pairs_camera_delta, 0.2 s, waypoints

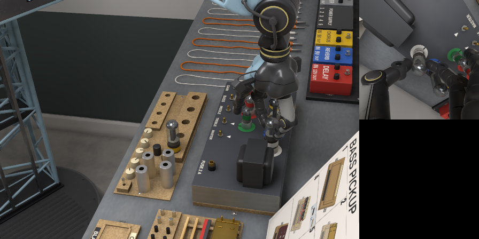R 204 11 1216, 6 80 60, -45 -51 73, 25, tips 0 -25 175, 30 96 176, 0 23 177, -30 95 176. Camera 867, -7 -80 -59

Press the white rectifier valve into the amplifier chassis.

position x=+0 y=-5 z=-4 grip=+1 thumb thumb_x=+0 thumb_y=-1 thumb_z=+0 index index_x=+0 index_y=+0 index_z=+0 middle middle_x=+0 middle_y=+0 middle_z=+0 ring ring_x=+0 ring_y=+0 ring_z=+0
